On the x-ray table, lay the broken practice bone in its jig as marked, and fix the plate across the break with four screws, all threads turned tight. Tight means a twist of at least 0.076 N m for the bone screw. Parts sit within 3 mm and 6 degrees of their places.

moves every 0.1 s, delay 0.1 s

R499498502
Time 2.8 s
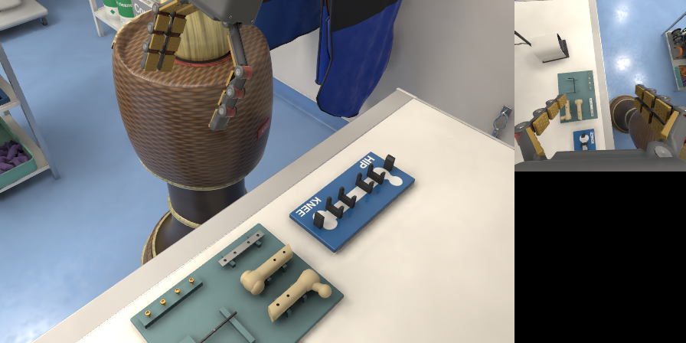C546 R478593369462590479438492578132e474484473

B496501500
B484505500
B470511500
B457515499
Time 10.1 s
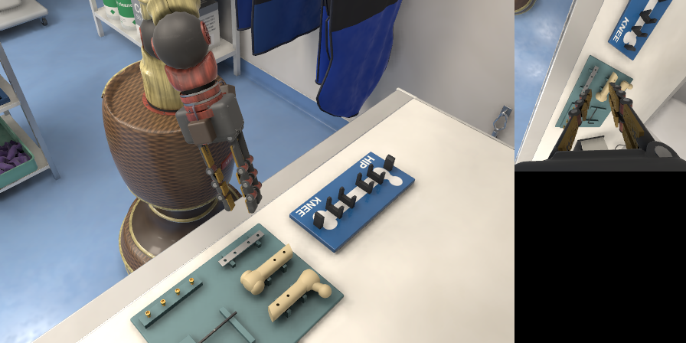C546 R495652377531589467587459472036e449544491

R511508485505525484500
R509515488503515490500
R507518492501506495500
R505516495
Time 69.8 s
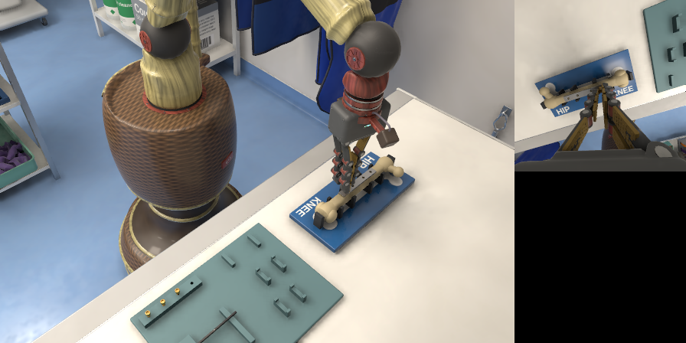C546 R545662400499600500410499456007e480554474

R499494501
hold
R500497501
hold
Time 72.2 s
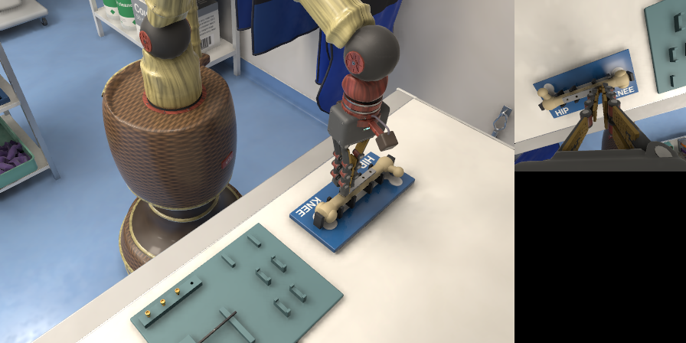C546 R545665400499600500410499456007e480555473

R499501501
R499500501
hold
R499499501
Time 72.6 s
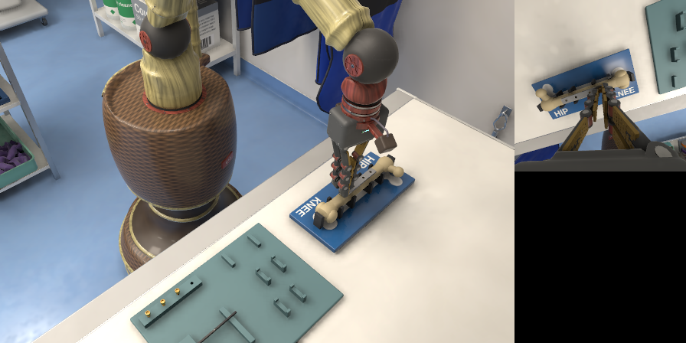C546 R544665400500600500410500456007e480555473

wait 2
R501499501500525500500
R502499501500549500500
R503499501500560499500
R502499500500560499500
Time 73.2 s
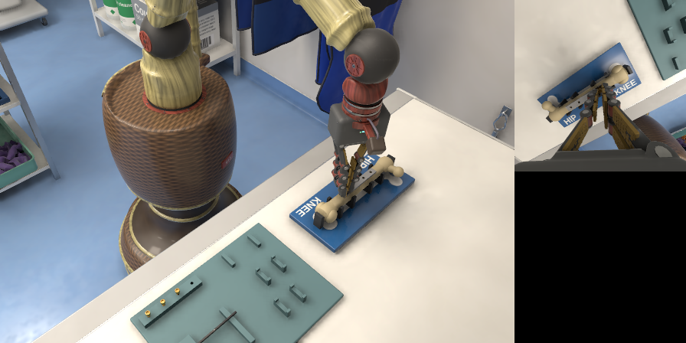C546 R545665400499600500400499500007e481555473

R502499500500561499500
R502499499500561500500
R502499499500560500500
R501499498500560499500
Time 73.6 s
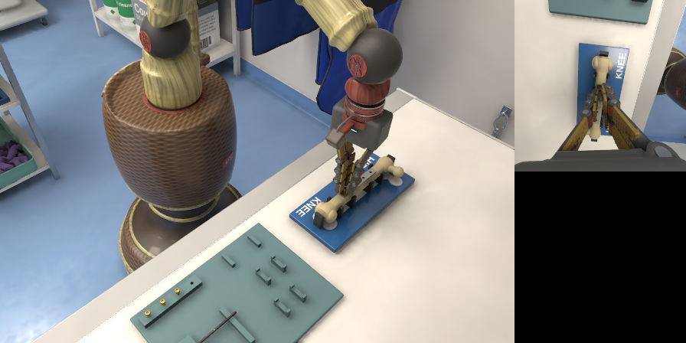C546 R546666399499600500429500570007e482556473

R500499498500561499500
R499499498500561499500
R499499498500561500500
R498499498500561500500
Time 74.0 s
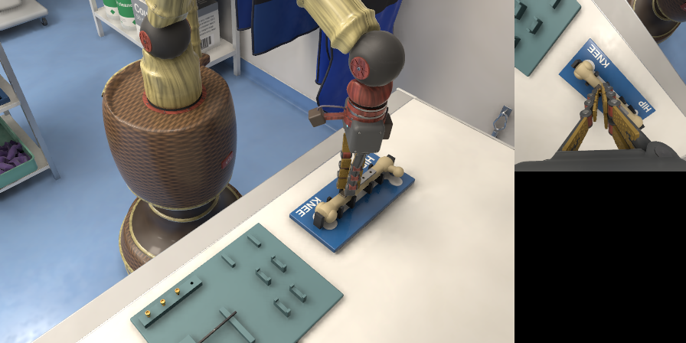C546 R547666398500600500520500598007e482556471

R498499499500560500500
R497499499500560499500
R497499500500561499500
R496499500500561500500
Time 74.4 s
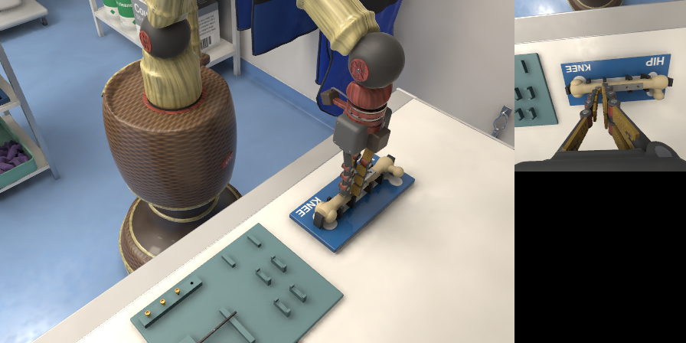C546 R546666397500600500588500547007e482556471

R496499501500561500500
R496499502500560500500
R497499502500560500500
R497499503500561500500
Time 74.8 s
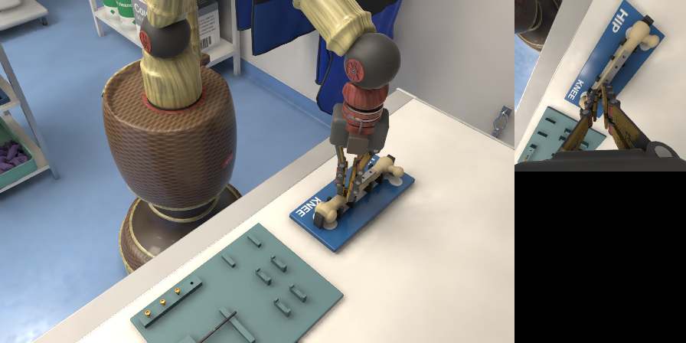C546 R545666397500600500592500461007e481556471

R498499503500561500500
R498499503500561500500
R499499504500561500500
R499499504500560499500
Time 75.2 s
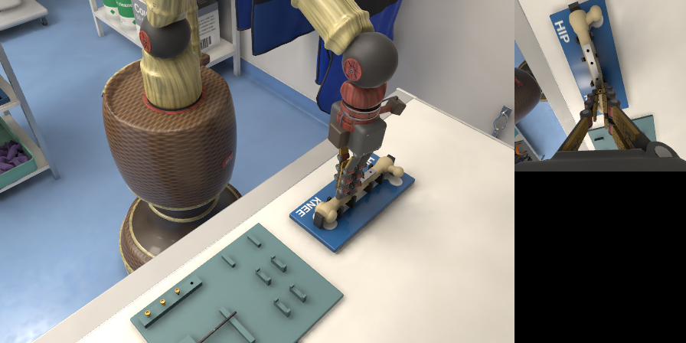C546 R544666398499600501528501404007e481556472

R500499504500560499500
R500499504500557500510
R500499503500536500507
R500499502500514500500
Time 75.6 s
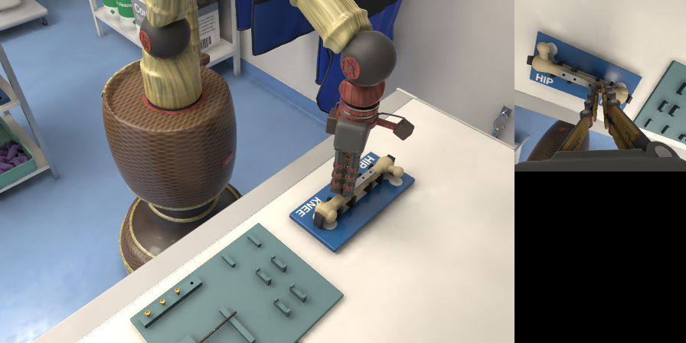C546 R544666399499600500448500414007e480555473

hold
hold
hold
R499498500500496500500
